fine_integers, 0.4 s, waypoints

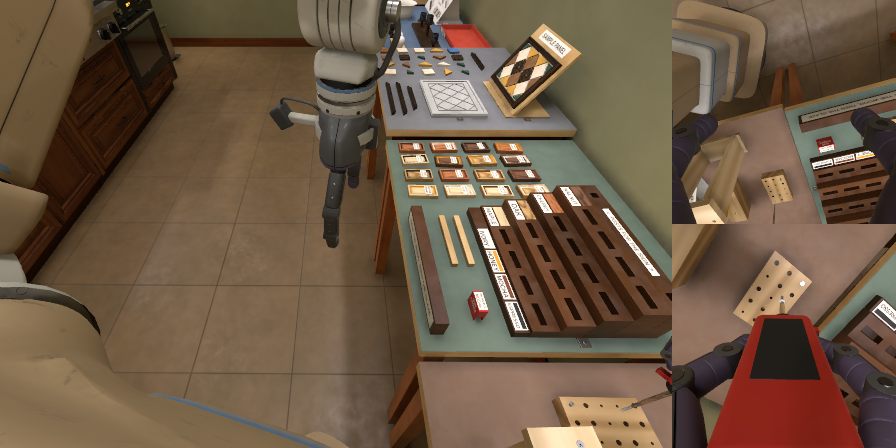R 446 -303 278, 1 1 -100, 42 91 1, 34, tips 0 -27 145, 0 24 146. L 361 194 423, -1 -1 -100, 96 28 -1, 100, tips 0 59 146, 0 -58 146. Base. Camera 85 40 738, 57 35 -74, 52 -86 0
44633,-30282,27844,6713,30632,180,3443,0,-2674,14477,0,2429,14567,36106,19397,42250,-18897,-25083,138,10026,0,5859,14622,0,-5827,14608,0,0,0

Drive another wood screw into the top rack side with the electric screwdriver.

38559,-28119,36610,8979,30094,102,1942,0,1228,12566,0,-2774,11146,36108,19402,42247,-18900,-25091,129,9988,0,5855,14627,0,-5791,14613,4,5,1
